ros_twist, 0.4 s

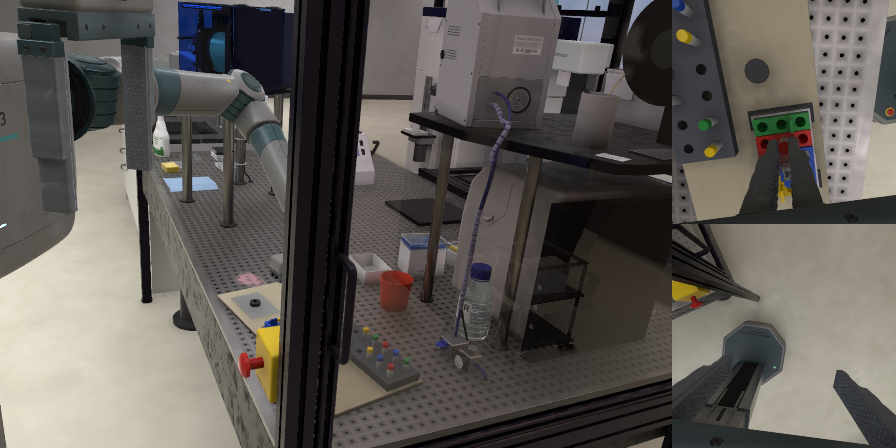R 358 -219 1446, 0 0 -100, 0 -100 0, 128. L 422 463 932, 0 0 -100, -74 -67 0, 12. Base. Camera 623 -692 1597, -11 93 -34, 99 14 7

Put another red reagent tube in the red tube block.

right_twist: {linear: {x: 0.000, y: 0.000, z: 0.000}, angular: {x: 0.00, y: 0.00, z: 0.00}}
right_gripper: {position: 0.128}
left_twist: {linear: {x: 0.000, y: 0.000, z: -0.001}, angular: {x: 0.00, y: 0.00, z: 0.00}}
left_gripper: {position: 0.000}
cmd_vel: {linear: {x: 0.000, y: 0.000}, angular: {z: 0.000}}
